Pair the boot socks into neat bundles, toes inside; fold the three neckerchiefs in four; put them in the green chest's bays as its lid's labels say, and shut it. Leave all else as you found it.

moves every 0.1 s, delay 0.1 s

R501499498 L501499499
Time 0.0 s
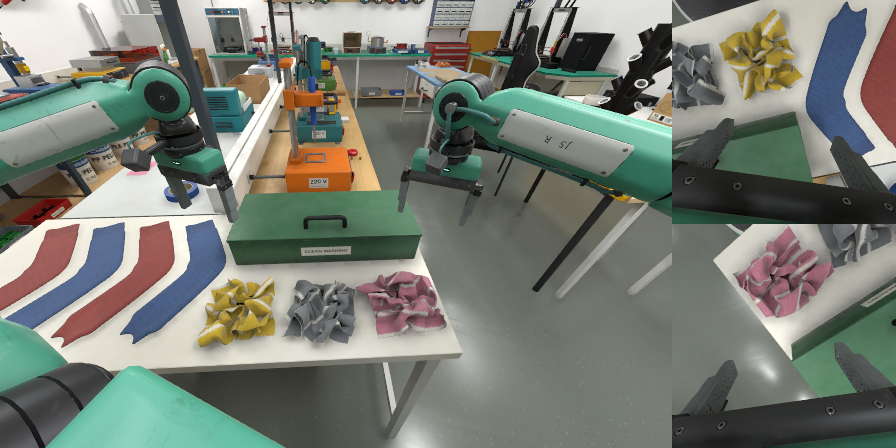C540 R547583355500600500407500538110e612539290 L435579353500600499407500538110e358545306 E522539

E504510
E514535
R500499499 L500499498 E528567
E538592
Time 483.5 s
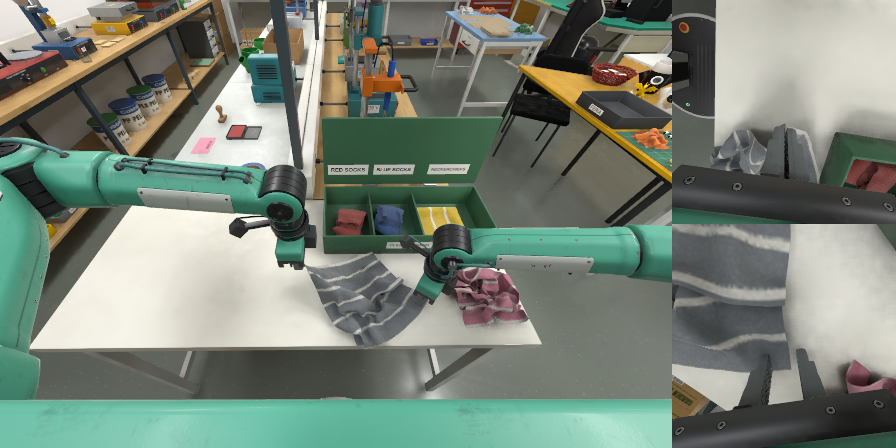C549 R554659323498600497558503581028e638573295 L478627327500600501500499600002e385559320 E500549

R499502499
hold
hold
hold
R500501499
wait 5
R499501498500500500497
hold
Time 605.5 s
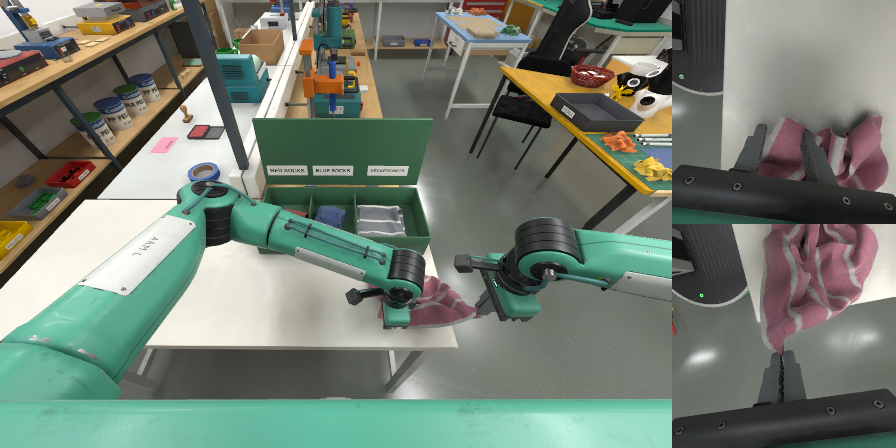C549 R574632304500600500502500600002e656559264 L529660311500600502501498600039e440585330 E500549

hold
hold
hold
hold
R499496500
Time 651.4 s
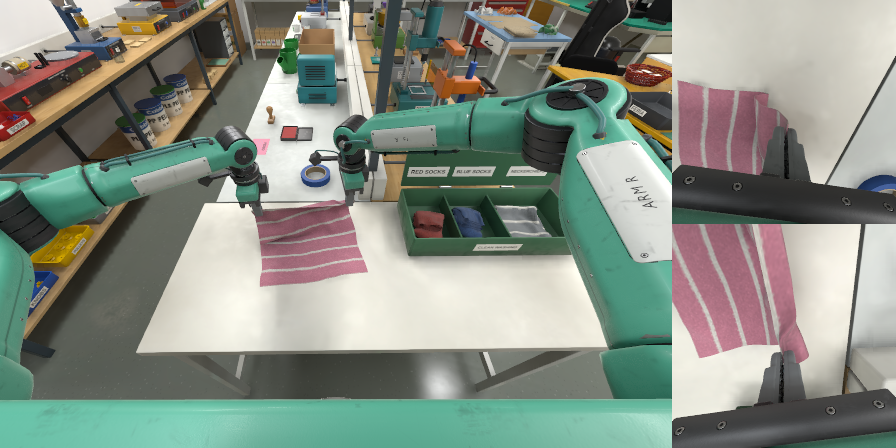C549 R508634386500600500486500599002e577546331 L443635376500600502486498599002e376571312 E500549

R502492493503500500500 L502492494502500500500
R503493486504500501500e509489497 L502493488504500500500
R503495482504500501500 L502495484504500501500
R504498480505500500500 L503499481504500501500
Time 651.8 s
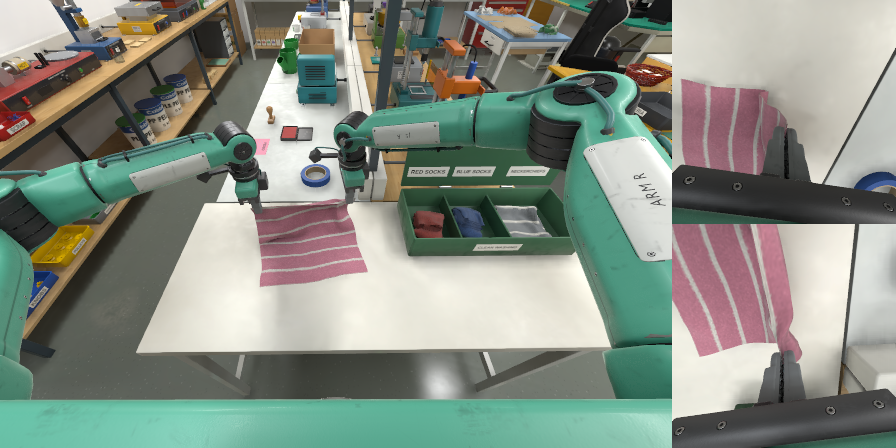C549 R509631383499600504485496599002e581541330 L444633374500600505486495599002e373570310 E500549

R505503477506500501500 L504502478505500501500
R505505474506500501500 L504505476506499501500
R505507473507500501500 L505507474507500501500
R504510475507500501500 L504510476507500501500
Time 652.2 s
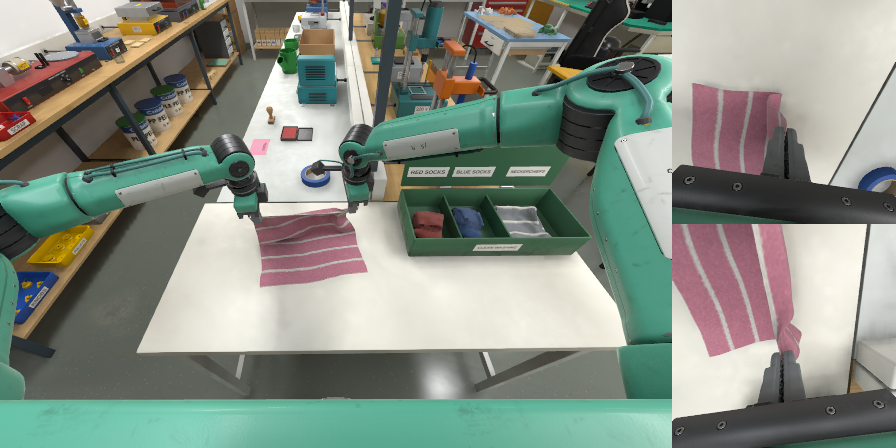C549 R510633373498599513486487598002e587537328 L445634365498599513485487598002e368572305 E500549

R504513477507500501500 L503513478507500501500
R504516479506500501500 L503516480506500501500
R504519480506500501500 L503519481507500501500e496508494
R504519481507500501500 L503519482507500501500
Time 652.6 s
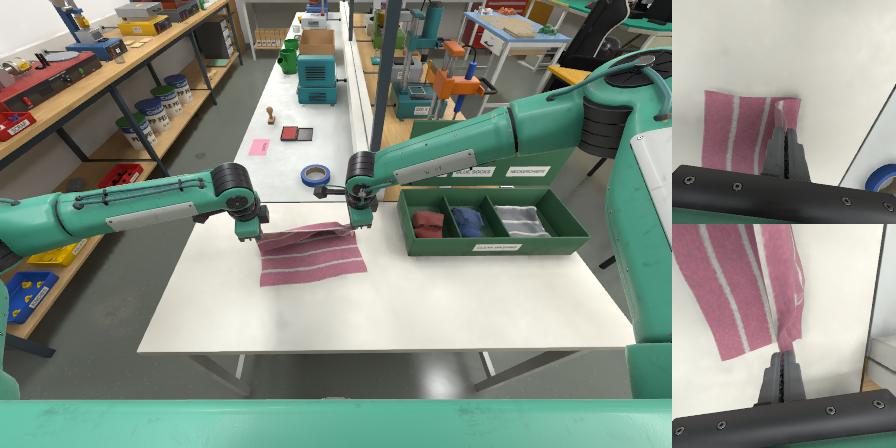C549 R511638365497597522486478596002e589536327 L446640357497598522486478596002e366574303 E500549

R504518482507500501500e505512501 L503517483507500501500
R503516483506500501500e510520501 L503515484506500501500
R503514485505500501500e509521501 L503513485506500501500
R503513486505500501500 L503512486506500501500
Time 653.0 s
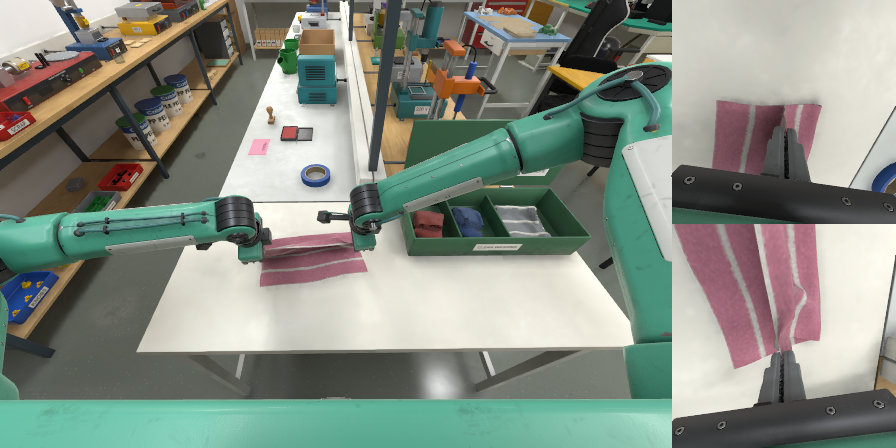C549 R513647356495595532486467594002e593543328 L448648349495594533486467593002e364579300 E500549

R503512486506500501500 L503511487505500501500
R502511487506500501500 L502510488505500501500
R502511488505500501500 L502509489506500501500
R502510488504500500500 L502508490505500500500
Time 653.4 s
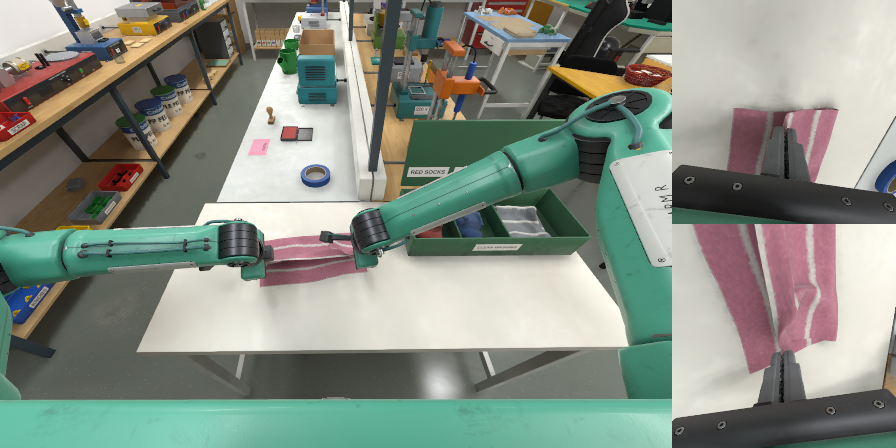C549 R513652351493591540487460591002e594549328 L448653344494591540487459590002e364583298 E500549

R503509488503501500500 L502508489503500500500
R502508488503500500500 L501507489502500500500
R502507489503500500500 L502506490502500501500
R502505492502500501500 L502504493503500501500
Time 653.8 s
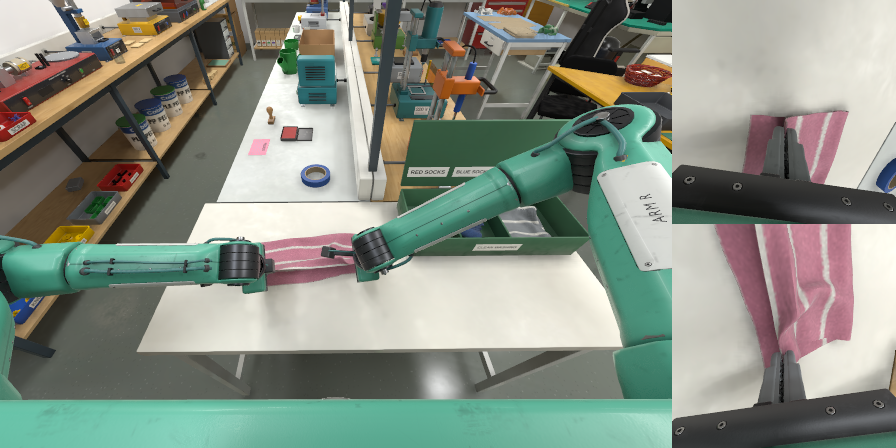C549 R514656346493589544487455588002e594554328 L449657339494590544487455589002e364587297 E500549

R502504495502500501500 L501503495
R501502497
L500500498501499500500
L500499499
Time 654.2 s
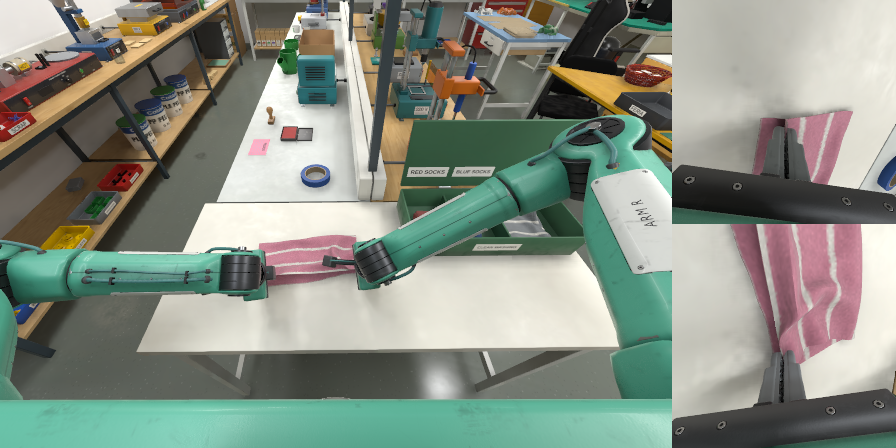C549 R514658345493588546487453588002e594556328 L449658338493588546487453587002e364588296 E500549

hold
hold
hold
R502499500500500499500e497496501
R504498500501500499505 L501500499500501500510
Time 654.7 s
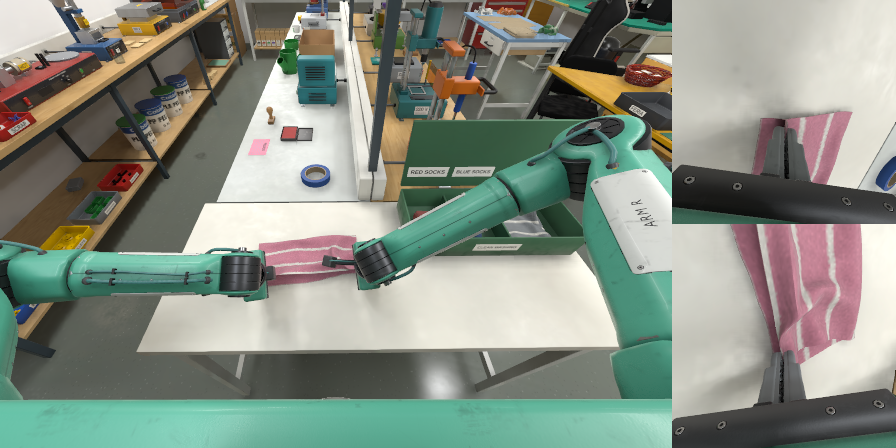C549 R515658345493589546487453588002e594555328 L449658338493588547487453587002e364588296 E500549

L500500499500501500506
R503499499500500500506 L500499498500500501504
R502499498
R501499497500500500505 L502499497500500500507
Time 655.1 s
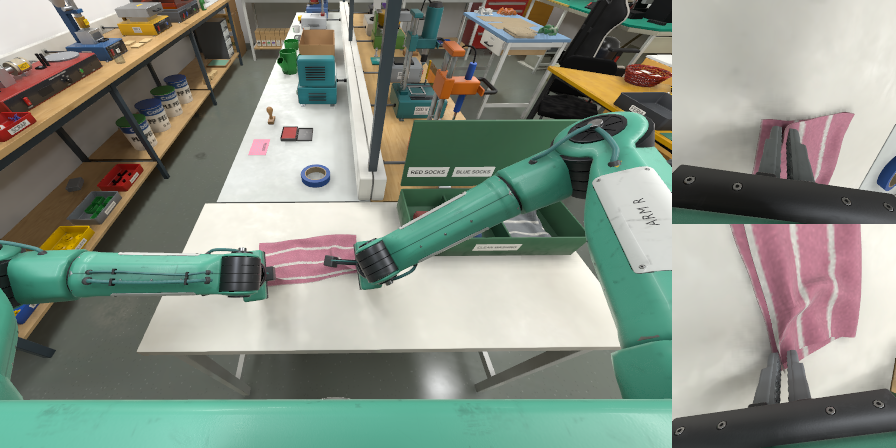C549 R516658345493588546487453587009e594555328 L449658338493588546488453587009e364588297 E500549

R501499496 L501499496
R501499496 L501499495
R503499494 L501498492
R504498492 L502498488
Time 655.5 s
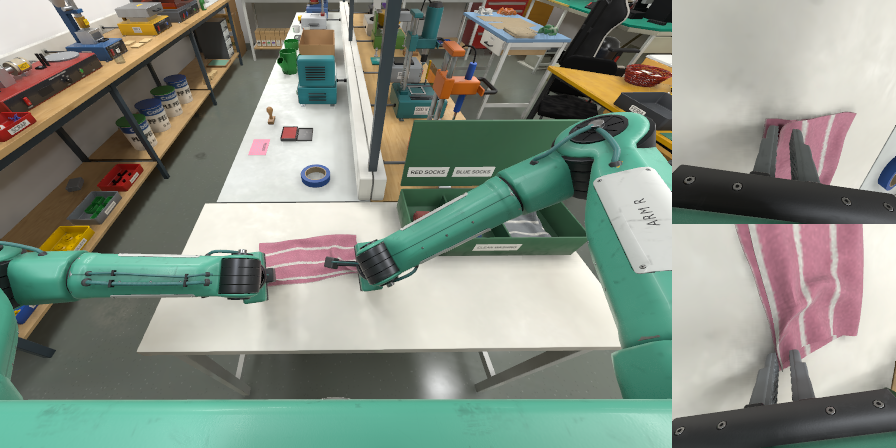C549 R516658344493588546487453587014e595555328 L449658336493588546487453587014e364588296 E500549

R504498489 L503499484e501501501
R504498488 L503499482
R504498489 L503498484
R503497490500500500503 L502497486499500500503
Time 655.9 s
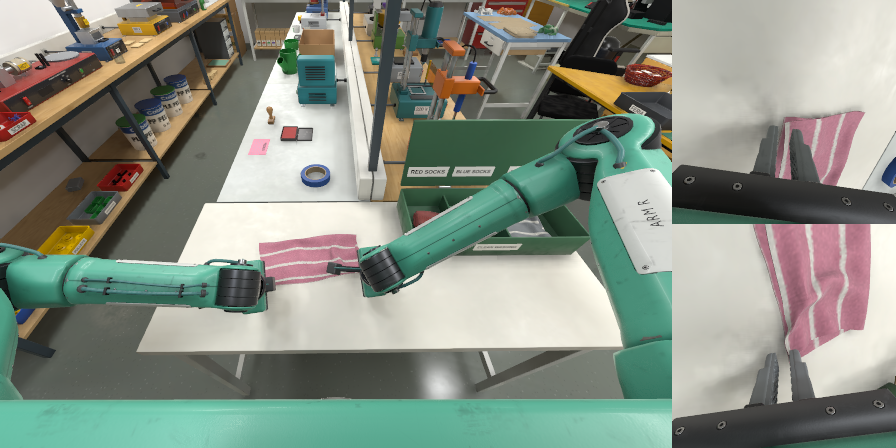C549 R518657339493588546487453587014e596555328 L450658329493588547488453587014e364589296 E500549

R502494492498500499500 L502494489497500500500
R501489494495500499500e500484500 L502491492495500499500
R501483494494500499500 L501486494494500499500
R501480494494500499503 L500481495494500499503
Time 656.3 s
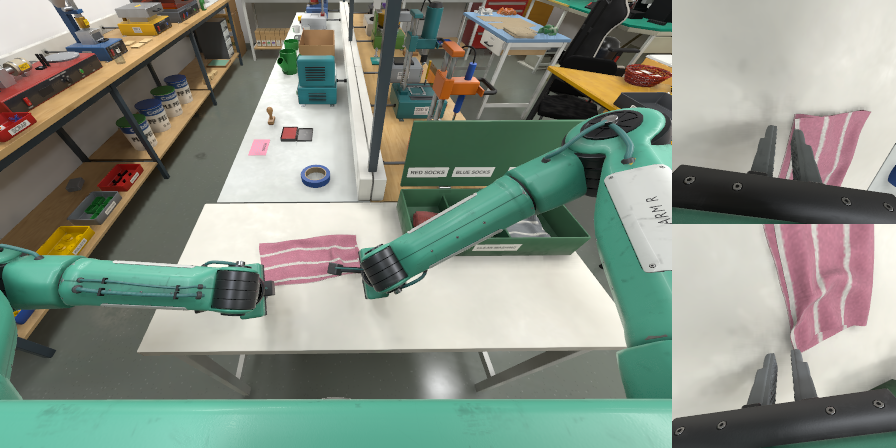C549 R518654336495591541486458590017e597551327 L451655326494591541487459590017e363588296 E500549

R501481495494500499500 L501479495494500499500
R501482497494499499505 L500479497494500500500
R499487498494495498500 L498480498494501500500
R496491500495490498504 L495481499495502500500
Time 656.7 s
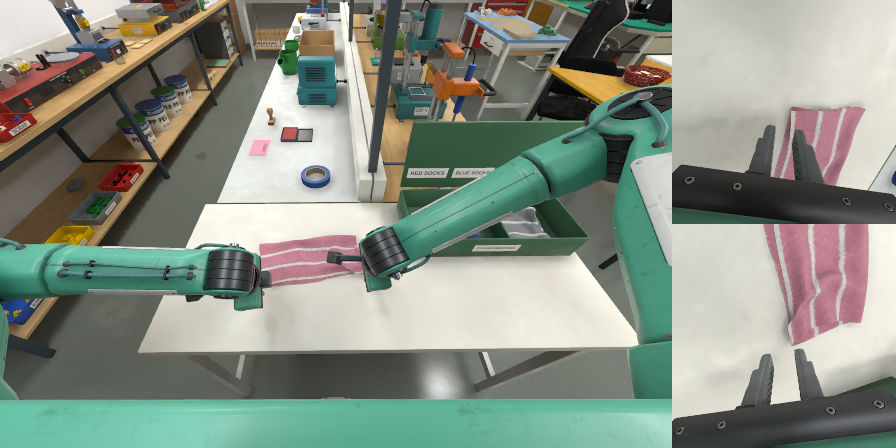C549 R518647335495594534484466593025e598545326 L451648325495594533487466593020e363584297 E500549

R493492502496487497500e494484499 L491481499495502500500
R491493502496486497505e489484500 L486479500495502499503
R488493504495487497500 L481478501495502499500
R486492506495487497504 L478478502495502500500
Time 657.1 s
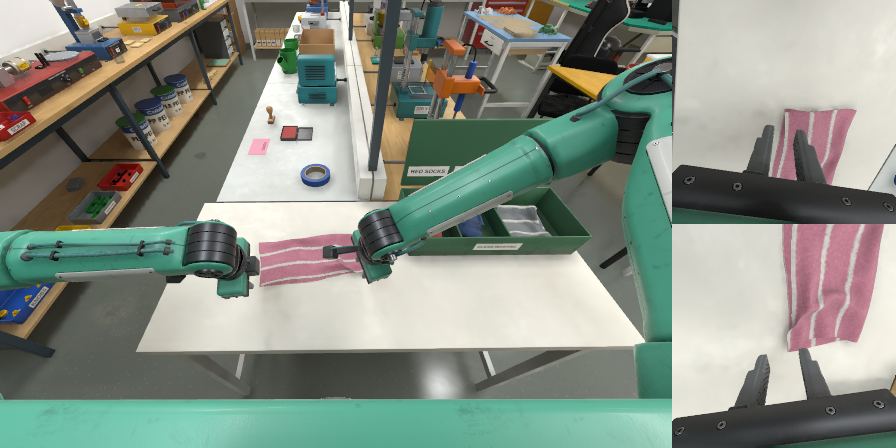C549 R515643336494596526465473590034e595537326 L446638325497596526489474596023e358577293 E500549

R485494506496487497500 L476479502495502500500
R484494507496487497505 L475479503495502500500e484481479
R483495507496487497500 L473480503495502500500e485481478
R483495508496487497504 L472479504495502500503
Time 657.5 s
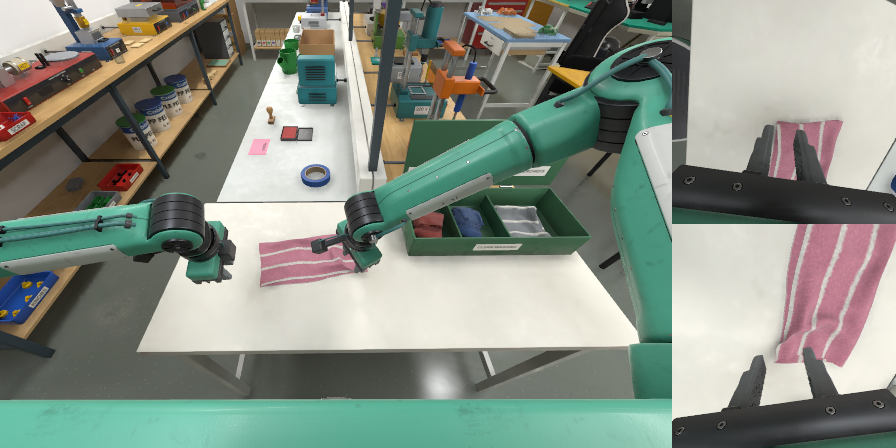C549 R507640340494598518445482582043e587533327 L433628327498598518493482598023e349567282 E500549

R483496507496487497500 L473480503495502500500
R484495507495487497504 L474481503495502500500
R486496506495487497500 L476484502495502500500
R487496506496487498505 L478485502495502500500
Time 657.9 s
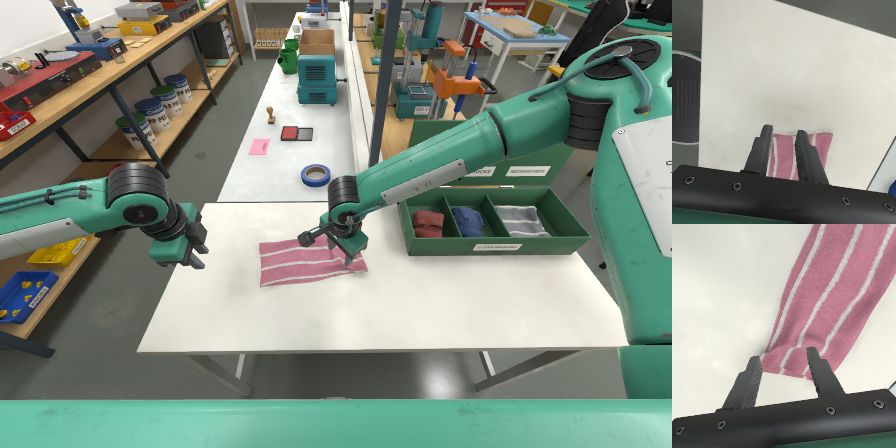C549 R500638344496599509429490570051e581534329 L422620329500599510496490599026e344562272 E500549

R489497505496487498500 L482487501495502500500
R491498504496487497504e487506504 L485489501495502500503
R494498502496486497500e488504503 L489492501495502500500
R497499500496488498500 L493495499495502500500
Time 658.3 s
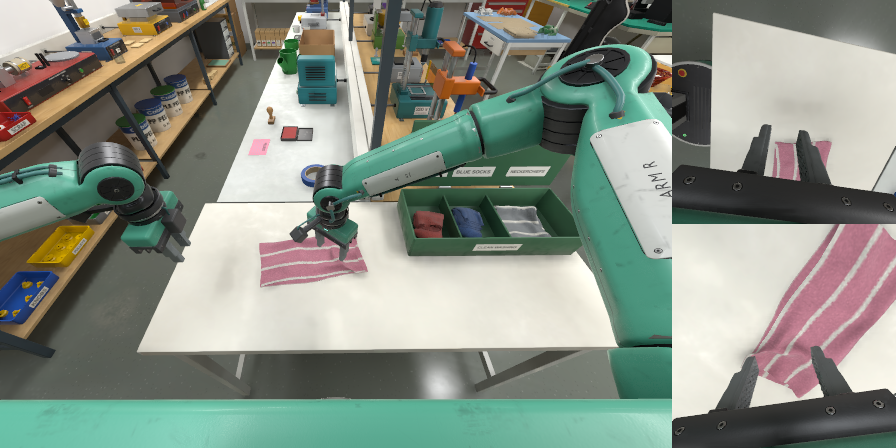C549 R495638346499600503417498555060e576537331 L415616329500600503499497600029e343561269 E500549

R499499499498493498500
R501499499499497499500
hold
R501499499 L501499499
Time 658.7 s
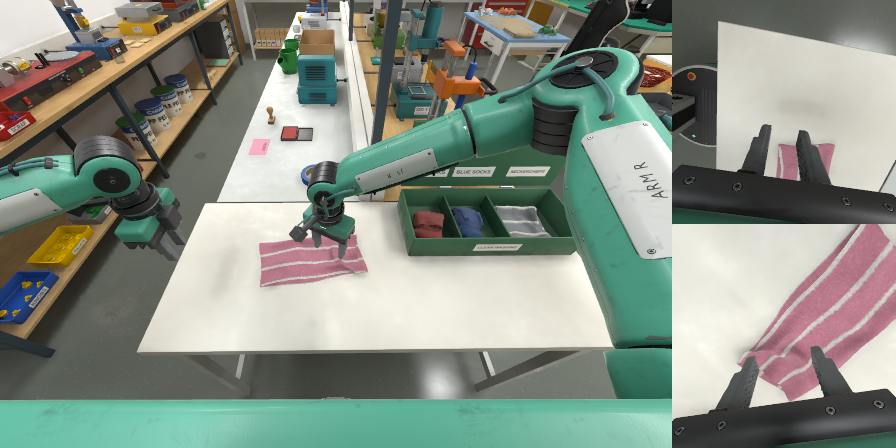C549 R495638346501600500413501549060e575537331 L414615329501600500500500600029e343561269 E500549

R500499499501499500503 Le501504503
R498501501501493500500
R496503503500487501504
R492505505500484501500
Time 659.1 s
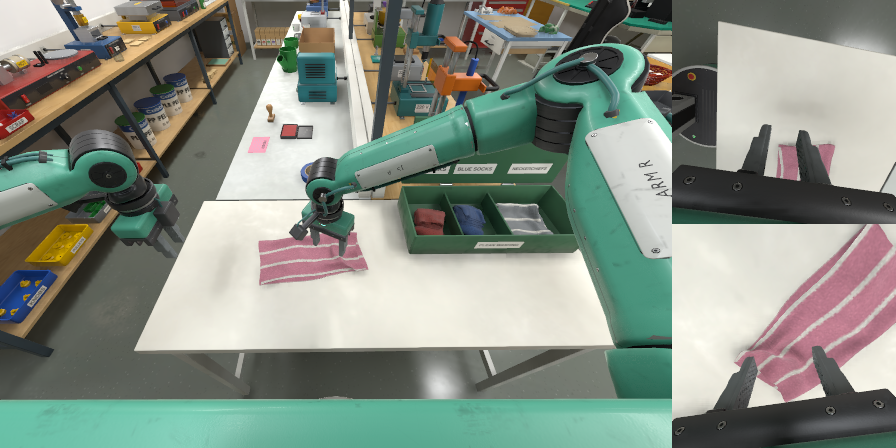C549 R494636346500600501410500543064e575536331 L414613329500600500500500600029e343559269 E500549

R489510506500484500500
R486513508500484500500
R485514508500483500504
R485514508500483500500e482516504
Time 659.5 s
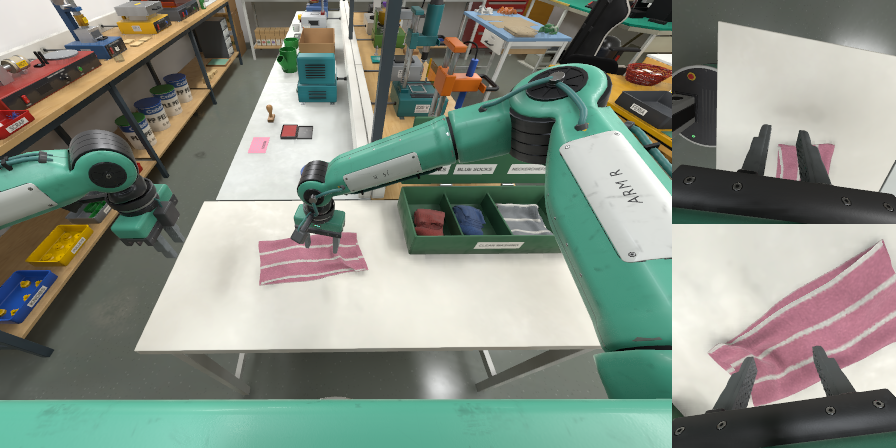C549 R489641350500600500402500520068e571542332 L414613329501600500500500600029e343559269 E500549

R486514508500484501500e482513503
R490514506501484501500e487513502
R492514504501484500500
R495513503500490500500
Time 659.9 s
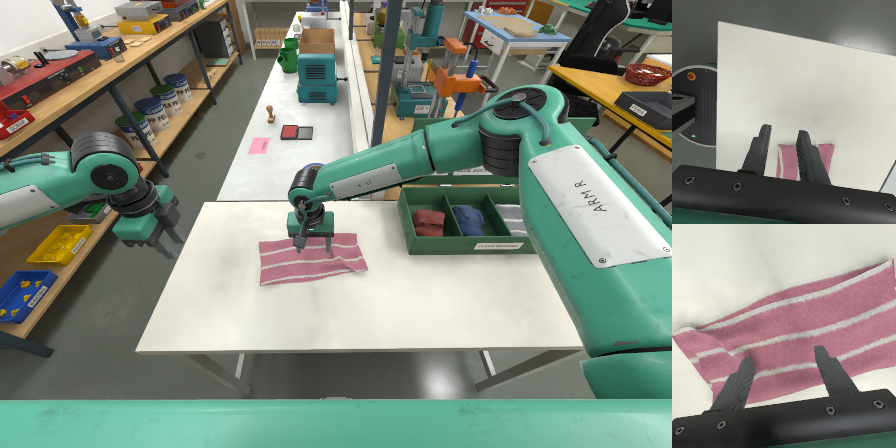C549 R483648353500600500400500495068e564548333 L414614329501600500500500600029e343559269 E500549

R497514502500496500503
R499514501500498500500
R499513500501498500500
R500510499501498501500
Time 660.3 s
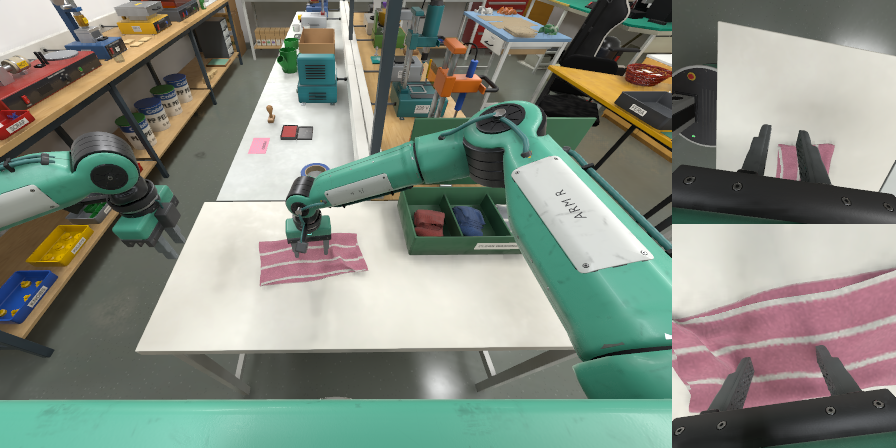C549 R481654354500600500401500487071e561554334 L414614329501600500500500600029e343559269 E500549

R500507499
R501502500500499500500
hold
hold
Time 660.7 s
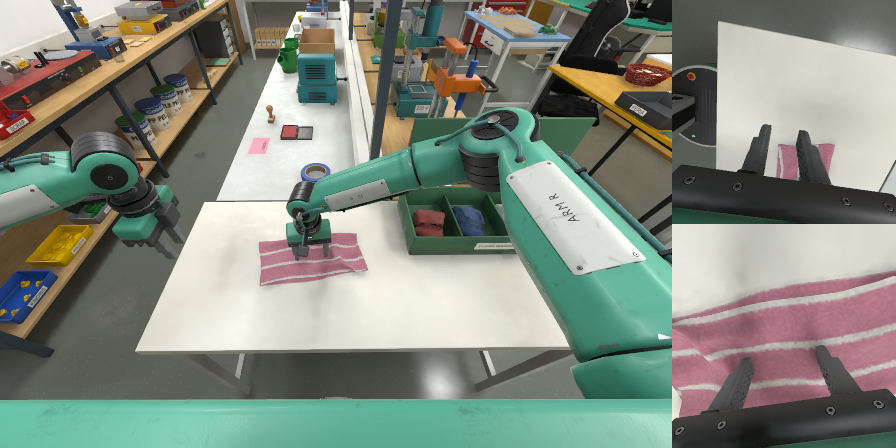C549 R481657354500600500401500485071e560556334 L414614329501600500500500600029e343559269 E500549

hold
R500500499
R501502499
R501503499
R501503499
R501503499
